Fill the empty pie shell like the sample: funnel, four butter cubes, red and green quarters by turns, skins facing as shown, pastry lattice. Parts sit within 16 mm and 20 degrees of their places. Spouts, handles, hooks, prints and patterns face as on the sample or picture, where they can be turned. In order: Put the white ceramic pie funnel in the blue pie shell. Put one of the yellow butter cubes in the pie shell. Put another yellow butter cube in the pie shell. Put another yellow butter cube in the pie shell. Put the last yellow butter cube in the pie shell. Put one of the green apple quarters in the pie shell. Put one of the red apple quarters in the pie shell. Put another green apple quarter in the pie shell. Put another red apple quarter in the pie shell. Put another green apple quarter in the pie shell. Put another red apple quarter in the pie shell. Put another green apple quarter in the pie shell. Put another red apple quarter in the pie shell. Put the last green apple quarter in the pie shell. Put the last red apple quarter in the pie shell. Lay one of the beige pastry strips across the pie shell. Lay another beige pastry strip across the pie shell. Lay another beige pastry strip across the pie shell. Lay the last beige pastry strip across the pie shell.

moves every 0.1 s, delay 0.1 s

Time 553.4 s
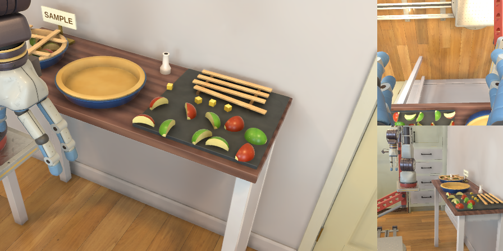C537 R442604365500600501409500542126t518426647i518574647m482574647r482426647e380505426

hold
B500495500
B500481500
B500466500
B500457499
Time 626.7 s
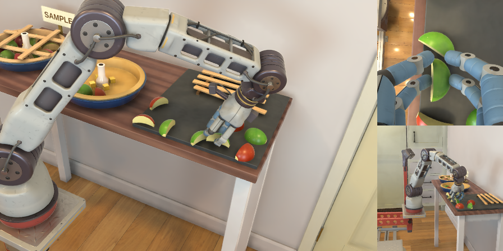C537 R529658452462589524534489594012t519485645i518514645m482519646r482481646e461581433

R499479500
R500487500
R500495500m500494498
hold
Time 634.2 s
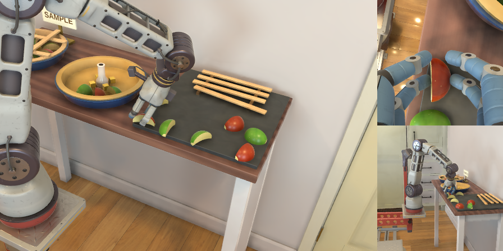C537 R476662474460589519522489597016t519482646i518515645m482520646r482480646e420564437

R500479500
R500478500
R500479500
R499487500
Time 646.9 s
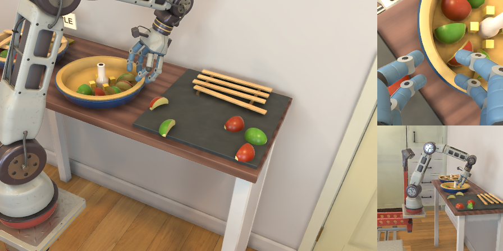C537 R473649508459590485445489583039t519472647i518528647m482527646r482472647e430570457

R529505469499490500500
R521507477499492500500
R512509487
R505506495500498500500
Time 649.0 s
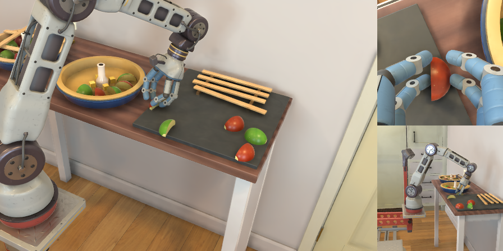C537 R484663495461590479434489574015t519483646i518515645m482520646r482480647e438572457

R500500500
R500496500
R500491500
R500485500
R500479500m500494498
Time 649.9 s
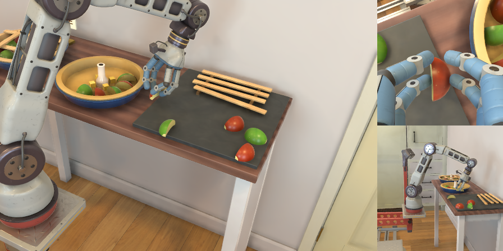C537 R484652495461590479434489574012t519485645i518513645m482520646r482481646e435571455

hold
hold
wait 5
R494499507500499500500
R487498515500497500500
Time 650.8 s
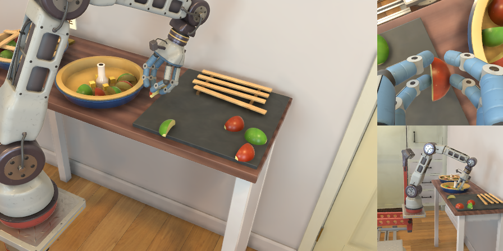C537 R484651495461589479434489574012t519485645i518513645m482520646r482481646e435571455

R477496525500495500500
R469495533500494500500
R464495539500493500500
R463495541500493500500
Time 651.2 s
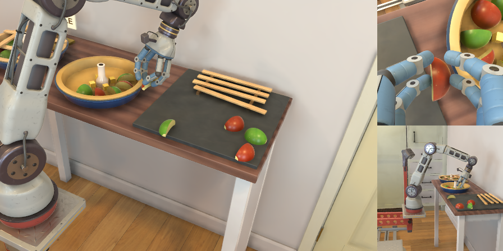C537 R475650505462589476429489570012t519485645i518513644m482520646r482481646e431570458

R463495541500493500500
R463496541500492500500
R463500540501492501500
R465504538501493501500
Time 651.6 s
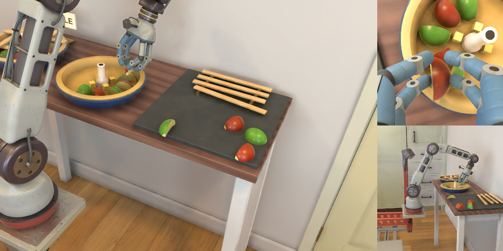C537 R460648523466590471422490561012t519485645i518513645m482520646r482481646e427572466

R473511530500495500500
R482519520500497500500
R491525510
R497527503
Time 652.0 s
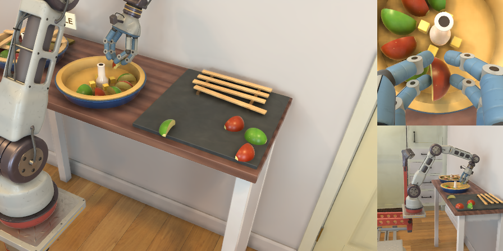C537 R449652536469589468417490555012t519485645i518513645m482520646r482481646e425575475

R500522500
R501515500r500506498
R500508500t500497501i500503501m500497499r500503499
R500503500t500494501i500508502m500501500r500498500
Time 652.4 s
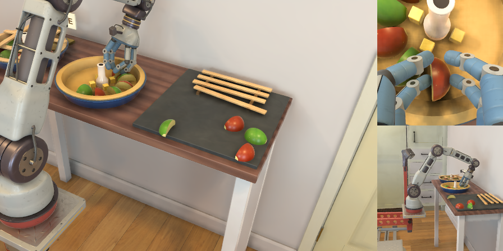C537 R448662537468589469417490554012t519485645i518513645m482520646r482481646e426576477

Rt500491501i500511502m500505501r500496500
Rt500493501r500495500
Rm500505500
Rm500502500r500498500
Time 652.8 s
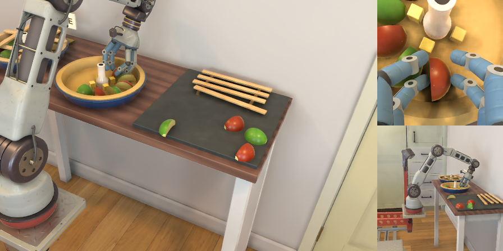C537 R448663537468590469417489554029t519477646i518522646m482523647r482477646e426576477

R500498500
R500491500
R500484499500499500500t500498500i500502500m500501500r500499500
R503478495t500496500i500504500m500503500r500497500
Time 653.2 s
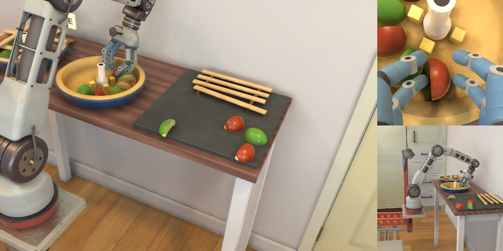C537 R448661537468590469417489555032t519476647i518524647m482525647r482475646e425576477

R508476488500499500500t500497500
R516478476500499500500m500502500
R523484465500498500500
R528492457500497500500
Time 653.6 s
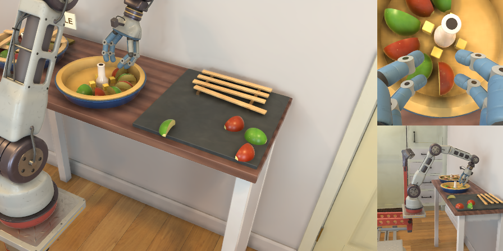C537 R451652531469590469416489553039t519472647i518528647m482528647r482472647e425573472

R530497455500496500500
R530499454499496500500
R530499454499497500500
R530499455499497499500
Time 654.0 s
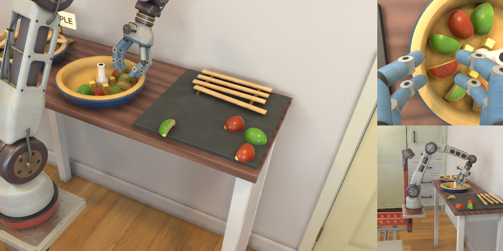C537 R463649512470590467413489549039t519472647i518528647m482528647r482472647e425569461

R530499455500496499500
R530500455500496500500
R531500454499496500500
R531500455499497499500
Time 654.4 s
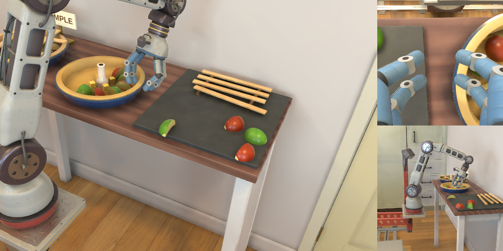C537 R476649492472590466411489545039t519472647i518528647m482528647r482472647e425567453

R530500455499497499500
R529502456499496499500
R526504460499496500500
R519507471
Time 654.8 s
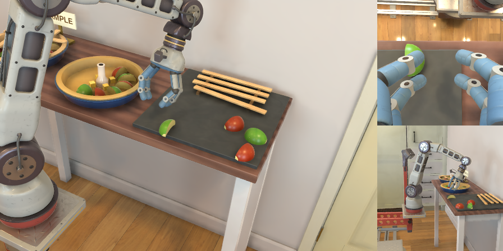C537 R488650472474590465409489540039t519472647i518528647m482528647r482472647e427567447

R512509483
R506506492500499499500
hold
hold
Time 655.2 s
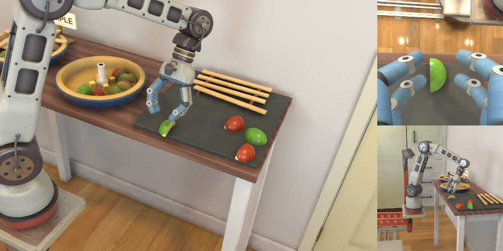C537 R494652463474590464408489538039t519472647i518528647m482528647r482472647e430567445

hold
R500508501
R500515501
R500519500
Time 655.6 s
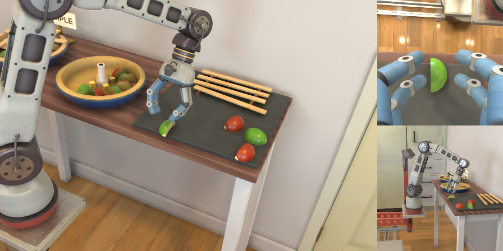C537 R494654463475590464408490538039t519472647i518528647m482528647r482472647e430567445

R500519500t500502500i500498500m500498500r500502500
R500516500t500505500i500495500m500495500r500505500
R500511500t500509500i500491500m500491500r500508500
R500507500t500505500i500489500m500490500r500510500
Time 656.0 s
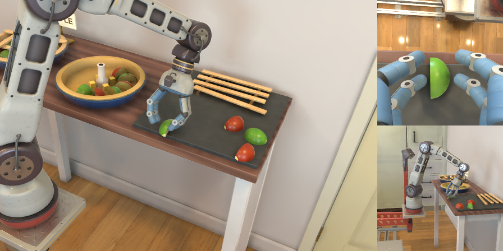C537 R494661463475590464408489538036t519474647i518526647m482526647r482474647e432568446

R500504500t500505500i500495500m500495500r500505500
R500502500m500499500r500501500
Rt500504499i500497498m500494498r500505498
Rt500504499i500495498m500492498r500507498
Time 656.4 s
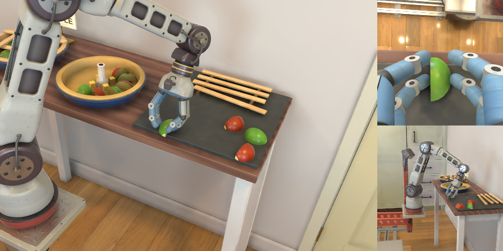C537 R494663463475590464408489538021t519481647i518518647m482521647r482479647e433568447

Rr500507498
Rt500501499m500493498
R500500500
R500496500
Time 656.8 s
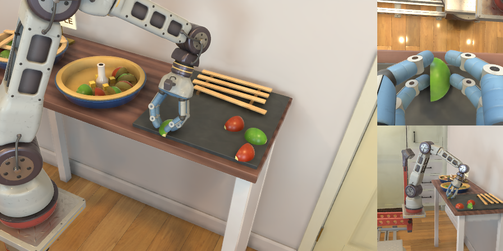C537 R494663463475590464408489538013t519485646i518514645m482520647r482479647e433568447

R500491500
R500484500
R500479500
R500478500
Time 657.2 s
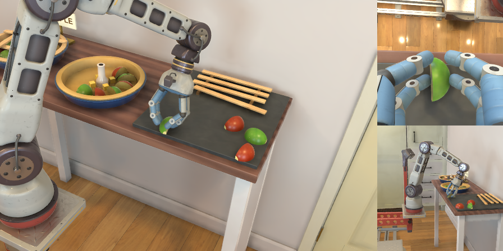C537 R494660463475590464408489538013t519485645i518514645m482519646r482480647e432568446

R500480500
R500487500
R500495500
hold
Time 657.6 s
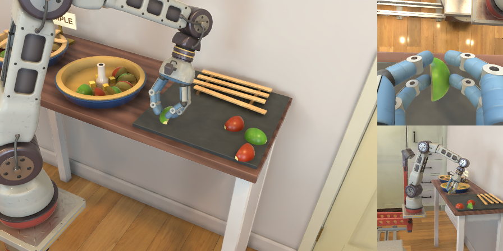C537 R494652463475590464408490538013t519485645i518514645m482519646r482480647e429567445

hold
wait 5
R499500501
R494499507500499500500
R488497515500497500500
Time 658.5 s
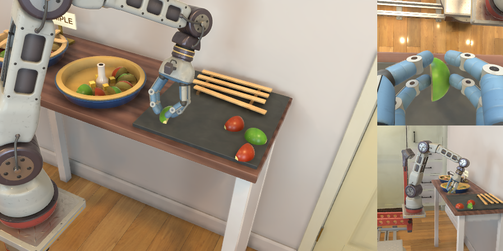C537 R493651463475590464408489538013t519485645i518514645m482519646r482480647e429567445

R479495527500495500500
R472494537500494500500
R468493542500493500500
R466492543500493500500
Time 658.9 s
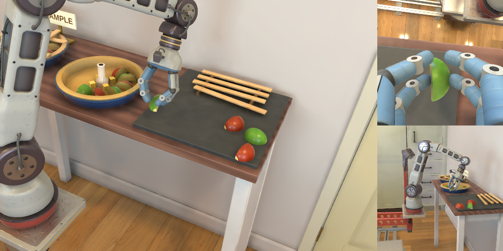C537 R484649476478590462405490531013t519485645i518514645m482519646r482480647e425566447

R465492544500493500500
R466493544500493501500
R466493544501493501500
R466493544501493500500
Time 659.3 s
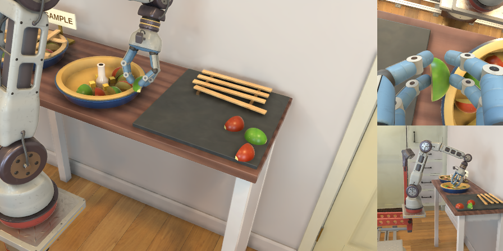C537 R470646495482589459403490520013t519485645i518514645m482519646r482480647e421566452

R465492543500493500500
R466493544500493501500
R466493544501493501500
R466493544501493501500
